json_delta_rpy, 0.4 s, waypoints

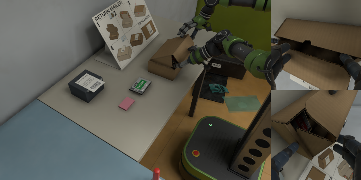R 429 -66 112, 37 75 -55, 14 54 83, 68, tips 0 -43 146, 12 42 147, -12 42 147. L 362 75 97, 67 -38 -64, 25 92 -29, 98, tips 0 58 146, 12 -58 147, -12 -58 147. Base. Camera 74 902 758, 40 -57 -72, -83 -55 -3

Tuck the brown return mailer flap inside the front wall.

{"right": {"position": {"x": 6.0, "y": -0.8, "z": -1.4}, "rotation": {"roll": -1.0, "pitch": -2.5, "yaw": 4.2}, "grip": 0.53, "thumb": {"thumb_x": 0.0, "thumb_y": -0.2, "thumb_z": 0.0}, "index": {"index_x": 0.0, "index_y": -0.6, "index_z": 0.0}, "middle": {"middle_x": 0.0, "middle_y": 0.2, "middle_z": 0.4}}, "left": {"position": {"x": 0.4, "y": -0.5, "z": -0.9}, "rotation": {"roll": 0.1, "pitch": 0.0, "yaw": 0.1}, "grip": 0.79, "thumb": {"thumb_x": 0.0, "thumb_y": 1.0, "thumb_z": -1.0}, "index": {"index_x": 0.0, "index_y": 0.4, "index_z": 0.3}}, "base": {"forward": 0.1, "left": 0.0, "turn_left": 0.0}}
